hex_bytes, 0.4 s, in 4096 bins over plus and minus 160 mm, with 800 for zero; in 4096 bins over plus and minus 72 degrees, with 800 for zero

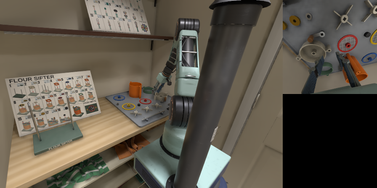R 148 415 1019, -27 90 34, -79 0 -62, 50. Base. Camera 499, 2 40 92, 100 -6 0

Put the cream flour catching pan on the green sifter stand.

8E27D999E800800800A2C800800800
